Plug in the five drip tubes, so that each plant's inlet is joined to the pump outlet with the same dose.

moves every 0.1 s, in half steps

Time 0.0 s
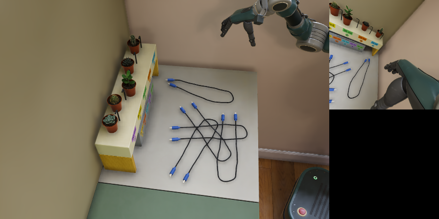C552 R554703487499600500416499554096t515488623i521606624m504606625r487607622l472604602e627715496

R500500496
B501502503
B504507512
R500498496 B508514525
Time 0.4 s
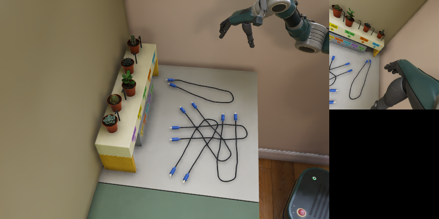C552 R552703485499600499415499553096t515488623i521606624m504606625r487607622l472604602e625715495

R497500494 B513521538
B516527549
B519533558
B520537566
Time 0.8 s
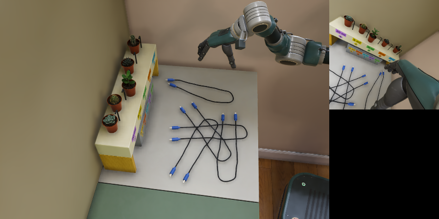C552 R532703459499600499409500541096t515488623i521606624m504606625r487607622l472604602e603715479

B522540572
B523542576
B523544577
B523544577
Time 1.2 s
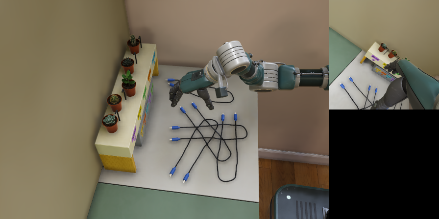C552 R506703405500600499401500517096t515488623i521606624m504606625r487607622l472604602e573715447

B522542575
B521539571
B520536564
B518531555
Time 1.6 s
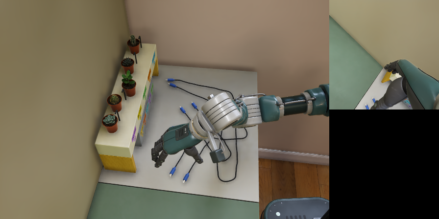C552 R495703356500600499400500496096t515488623i521606624m504606625r487607622l472604602e552715410

B514525545
B511519535
B507512523
B504505510
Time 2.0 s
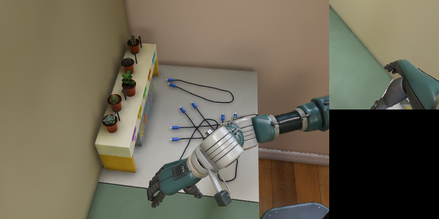C552 R494703334500600500401500487096t515488623i521606624m504606625r487607622l472604602e544715390

hold
hold
hold
hold
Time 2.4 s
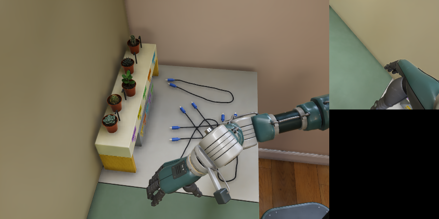C552 R494703335500600499401500487096t515488623i521606624m504606625r487607622l472604602e543715390

hold
R502498498
R502490498e500492500
R504478499e500480500
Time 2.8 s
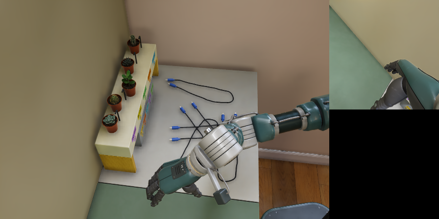C552 R493702335500600499401500487096t515488623i521606624m504606625r487607622l472604602e543715389

R504466499e500468500
R502458498e500460498
R502456498e500456498
R502452498e500454498
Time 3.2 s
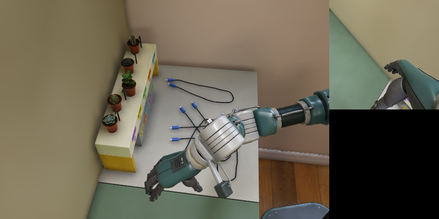C552 R494693335500600499401500487096t515488623i521606624m504606625r487607622l472604602e543706389

R504456499e500456500
R504456499e500456500
R502456498e500456500
R502456498e500456498
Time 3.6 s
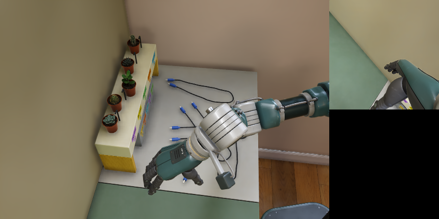C552 R494683335500600499401500487096t515488623i521606624m504606625r487607622l472604602e543696389

R502454498e500454498
R504454499e500454500
R504456499e500456500
R502454498e500454498
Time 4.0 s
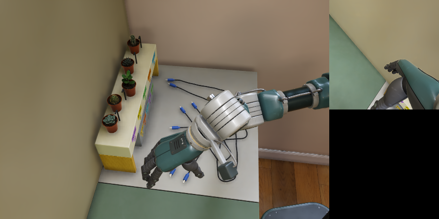C552 R494673335500600499401500487096t515488623i521606624m504606625r487607622l472604602e543687389

R502454498e500454500
R504454499e500454500
R504452499e500454500
R502456498e500456500
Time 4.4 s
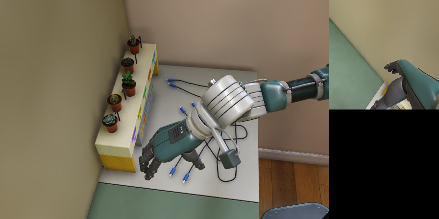C552 R494663335500600499401500487096t515488623i521606624m504606625r487607622l472604602e543677389

R502462498e500462500
R502470498e500468500
R502480498e500476502
R504490499
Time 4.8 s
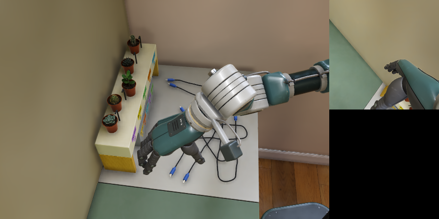C552 R493658335500600499401500487096t515488623i521606624m504606625r487607622l472604602e543670389

hold
hold
hold
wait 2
Ri499500500m500493500r500499500
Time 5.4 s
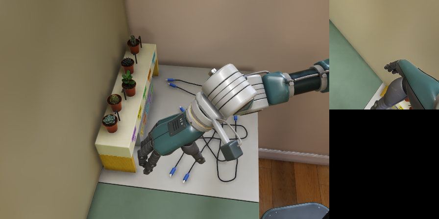C552 R494658335500600499401500487096t515488623i521606624m504606625r487607622l472604602e543670390

Ri497500500m500467494r500480501l501492504
Ri495500500m501445473r501448487l503463506
Ri495500500m502449457r502438457l507439486
Rm502473461r502459447l506447460
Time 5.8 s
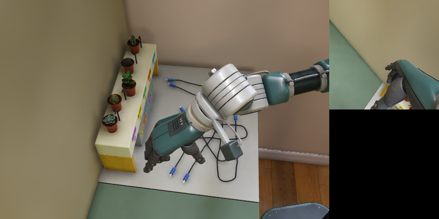C552 R494658335500600499401500487075t515488623i516605624m505552600r488554606l475565607e543670390

Rm501492478r502486461l505474456
Rm500498492r501499487l500496474
Rm500499495r500500498l500500492
Rr500500498
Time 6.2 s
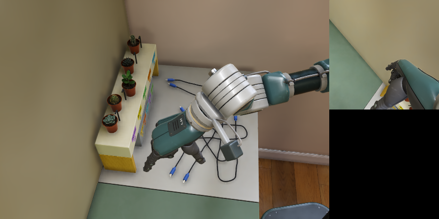C552 R494658335500600499401500487071t515488623i515605624m506543577r490540569l479539564e543670390

Rl500501497
Rl500501497
Rr500500499l500501497
Rr500500499
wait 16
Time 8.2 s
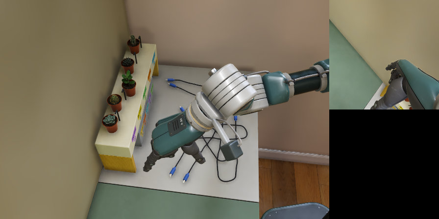C552 R494658335500600499401500487071t515488623i515605624m506543575r490540566l478539560e543670390

R503506508500502500500t500505502i500490502e498504516
R503516523500506500500t500510501i500484500e494504534
R503528543498512500500t500511501i500484497e493512558
R503538557494520499500t500511500i500488490e495518576
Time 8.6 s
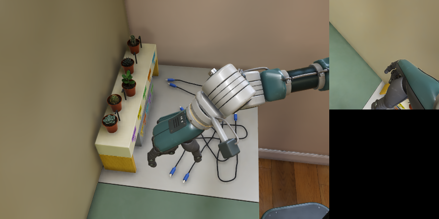C552 R494661340500600499400499491054t515497624i515589624m506543575r490540566l478539560e542671397

R505550575492528499500t500510495i501489483e498522595
R505560589492534499500t500511489i501490487e505520609
R504564595492538501500t500512483i501490493e513514621
R504566595492540501500t500510487i501490499e522504620
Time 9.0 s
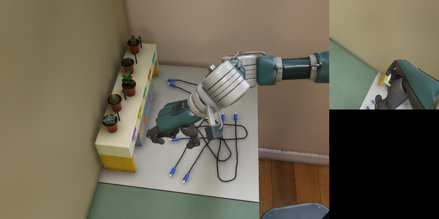C552 R494671355499600493401499512035t516510617i516577608m506543575r490540566l478539560e543675420

R506566595492540501500t501511492i501495499e530490619
R506566595492540501500t501510498i500495500e538478618
R506566595492540503500t500504499i500499499e542494600
R504566595492542503500t500501499i501495499m500500498r500500499l501500499e544520582
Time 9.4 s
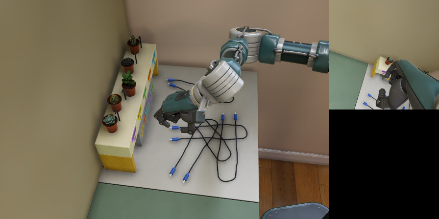C552 R494688379493599487410500544017t516523607i517568608m506543575r490540566l478539560e551673444

R504566595494540503500t500497500i500499500m500501500r500501500l501500500
R504566595493540505500t501503500
R505564593493542507500m500500501
R505564593495542507500t501505500
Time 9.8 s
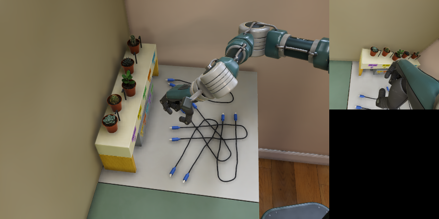C552 R494701397486598484425500566017t517523607i517567608m506544574r490541566l479540560e561681458

R505564593495540507500t500505498i501494498m500500498r500500499l500500499e550518551
R505566593495540507500t500501500i500499500m501500500r500499500l500499500
R505566593495542507500t500502499i500497499m500500499r500500499l500500499
R505566593497542508500t500499501i500503501m500500501r500500501l500499500
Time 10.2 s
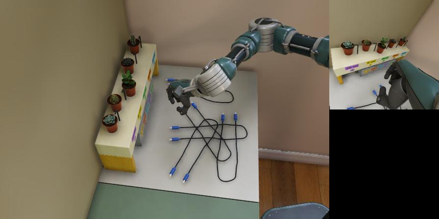C552 R494717421475596486452501588011t517528606i518565607m507543574r490540566l479539559e572685468

R505564593497540508500
R505564593499540508500
R504564595499542510500e532508520
R505564593499542510500l500501500e526508515
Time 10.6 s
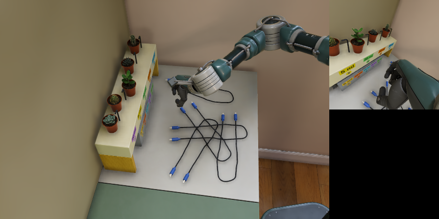C552 R494730439467594492477500597013t517527606i518567608m506543574r490540567l479538559e580688473

R505564593499540510500e523516509
R503564593501540510500
R503564593501540508500
R503566591503540508500
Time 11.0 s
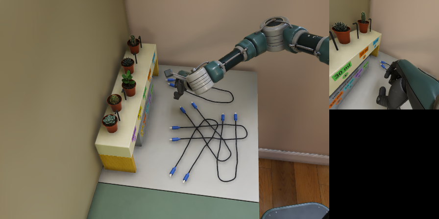C552 R494746463459591504511501599013t517527606i518567608m506543574r490540567l479539559e584691474

R505566591503540508500
R503566591503538510500
R503566591505538509500e485524478
R503564587505536509500
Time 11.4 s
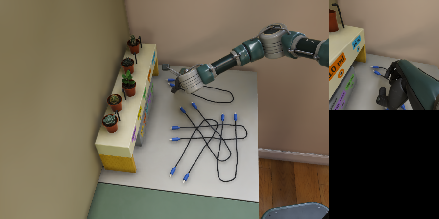C552 R494759482457589516536501593013t517527606i518567608m506543574r490540567l479539559e583697471

R503554575503528506500
R503546559503522504500
R504534537
R502524516502506502500
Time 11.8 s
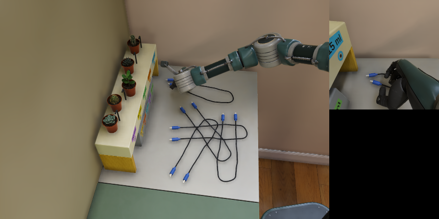C552 R494772498457587526554501584013t517527606i518567608m506543574r490540567l479539559e579702465

R503512506
R502502498500500500500
hold
hold
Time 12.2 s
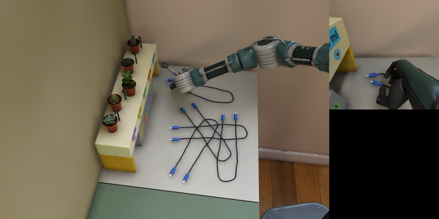C552 R495773499457586527555501584013t517527606i518567608m506543574r490540567l479539559e579703464

R502498498
hold
R497508506500498500500
R491524523500494500500
R488536529500492500500
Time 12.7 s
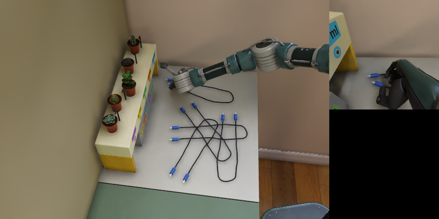C552 R493777503457587526552501585013t517527606i518567608m506543574r490540567l479539559e578704463

R491540521500492500500
R497530510
hold
R502500498
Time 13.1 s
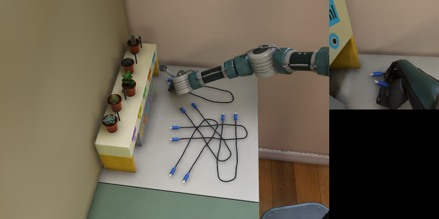C552 R492783505456587524550501587013t517527606i518567608m506543574r490540567l479539559e575706458

hold
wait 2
R504500499
R504504499
R502506498
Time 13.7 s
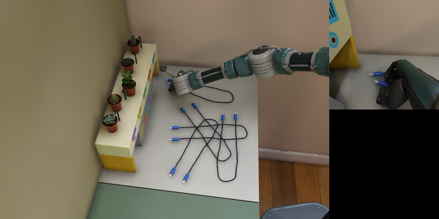C552 R492784505456587525550501587013t517527606i518567608m506543574r490540567l479539559e574707457

R502504498
R502504496
R504506499
R504504499
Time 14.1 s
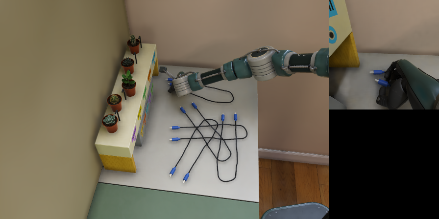C552 R492785505456587525550501587013t517527606i518567608m506543574r490540567l479539559e573707455

R504504499
R504504497i499500500
R504496499
hold
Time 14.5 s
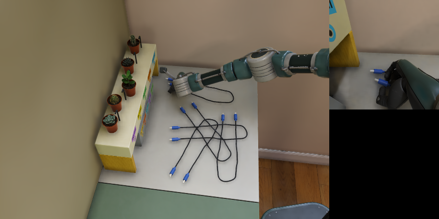C552 R492786505456587525550501587013t518527606i517567608m506543574r490540567l479539559e573708455

Rt500499500
Ri500499500
hold
hold
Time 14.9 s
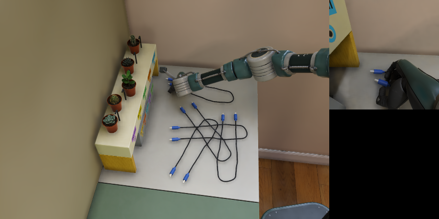C552 R492786505456587525550501587013t517527606i517567608m506543574r490540567l479539559e573708455

hold
R504498499t500504500i500496500
Rt500505500i500495500
Ri501495500
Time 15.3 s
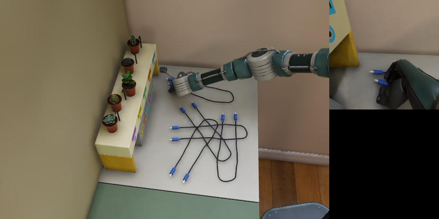C552 R492786505457587525550501587009t517529606i518564608m506543574r490540567l479539559e573708455

Rt500503500i501495500
Ri501495500
Rt500502500i500495500
Rt500502500i500495500
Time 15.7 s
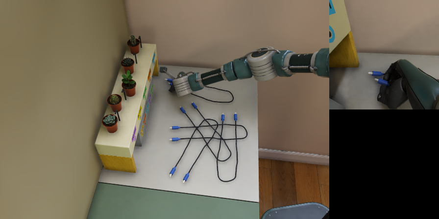C552 R492786505457587525550501586004t517532606i518559608m506543574r490540567l479539559e573708455

Rt500501500i500499500
Rt501503499i501496498m500500499r500500499
Rt501507497i502492496m500500497r500500497l500500497
Rt501509495i502489494
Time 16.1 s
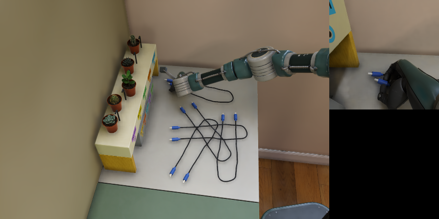C552 R492786505456587525550501587002t518534606i519558608m506543573r490540566l479539559e573708455

Rt501509495m500500497r500500497l501500497
Rm500500497r500500497l501501498
Rt501509496m500500497l501501498
Rm500500497r500500497l500500498
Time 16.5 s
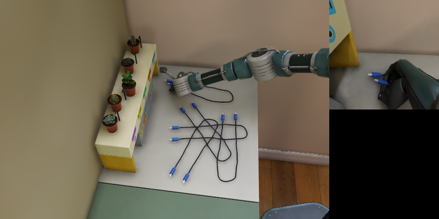C552 R492786505456587525550501587001t518534606i519557608m506544569r490540562l479540555e573708455

Rm500500497r500500497l500500498
hold
Rm500500497r500501497l500501498
hold
hold
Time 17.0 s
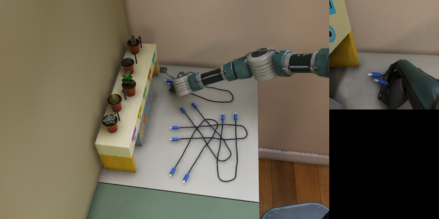C552 R492786505456587525550501587001t517534606i519557608m506544565r491541558l479541552e573708455

R504492499m500501498r499501499l500501499
R504482499
R504466497
R503454492500498500500m500501500r500501499
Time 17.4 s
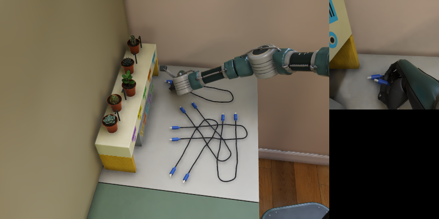C552 R492782505456587525550501587001t517534606i519557608m506545563r490542557l478542551e575706458

R501456472498488500500
R500468450496478498500
R500482434497470496500
R499494429497466496500
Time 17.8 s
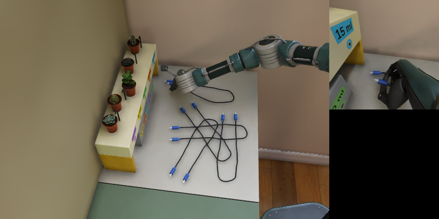C552 R491775496455588517537502593002t517534606i519557608m506545563r490542556l478542551e581703466

R496502437499470496500
R490504452498476498500
R485506472498486498500
R485506488
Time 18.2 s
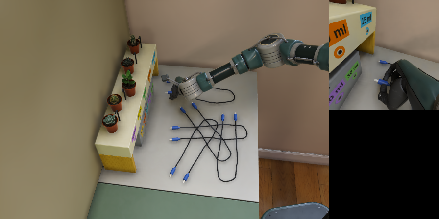C552 R489776486455589508521502598002t517534606i519557608m506545563r490542556l478542551e583703467

R491504495
R498500498
hold
hold
hold
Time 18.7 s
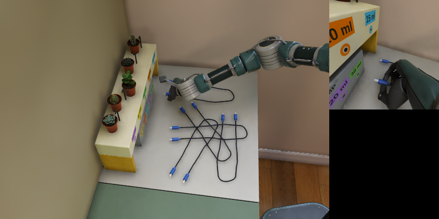C552 R487777485455589508520502598002t517534606i519557608m506545563r490542556l478542551e581704465

hold
R504496499
Re498494502
hold
hold
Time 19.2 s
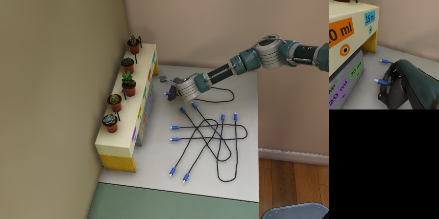C552 R488777485455589507520502598002t517534606i519557608m506545563r490542556l478542551e581703466

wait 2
R505498495 B501499500
R509498489 B503496500
R514498486 B505493500
R516498484 B506490500
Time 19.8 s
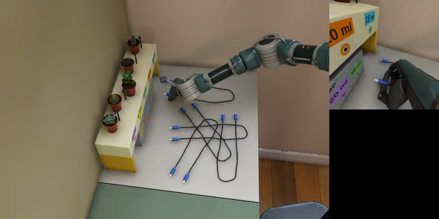C552 R488777484455589508520502598002t517534606i519557608m506545563r490542556l478542551e581703468

R518498482 B507489500
R521498478 B507489500
R521498478 B507489500
R519496480 B507490500
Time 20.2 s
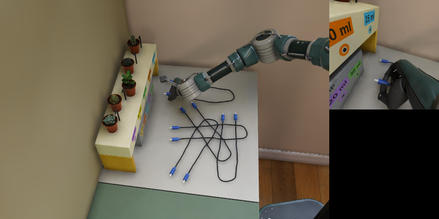C552 R488777485455589508520502598002t517534606i519557608m506545563r490542556l478542551e580703474

R514498484 B506491500
R512500487 B504494500
R507498491 B502497500
hold
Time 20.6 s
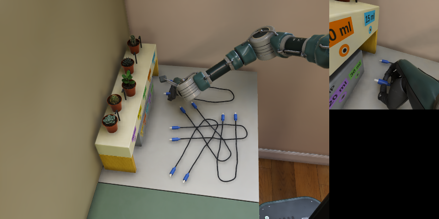C552 R488777485455589508520502598002t517534606i519557608m506545563r490542556l478542551e578703477

R502496496
hold
hold
R490498501500500498500
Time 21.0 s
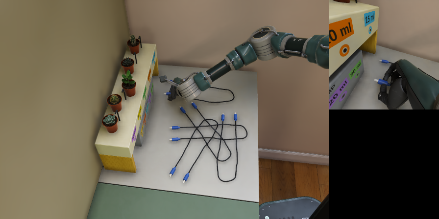C552 R488777485455589508520502598002t517534606i519557608m506545563r490542556l478542551e578703477

R480496500499500496500
R476496501
R475498503500500498500
R475498503500500498500
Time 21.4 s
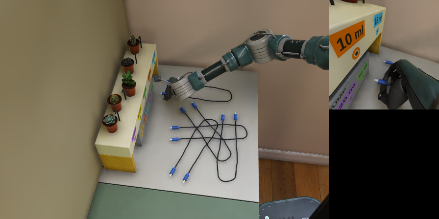C552 R483777485457590507520502598002t517534606i519557608m506545563r490542556l478542551e574704473

R477498503
R476498501
R478498501
R482496502500502500500
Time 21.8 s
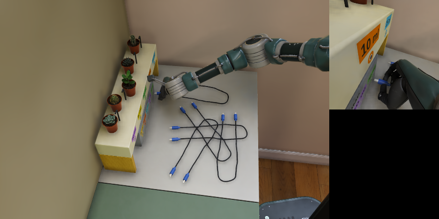C552 R477777486458590507520502598002t517534606i519557608m506545563r490542556l478542551e570705469

R486496502
R490498499
R492496499
hold
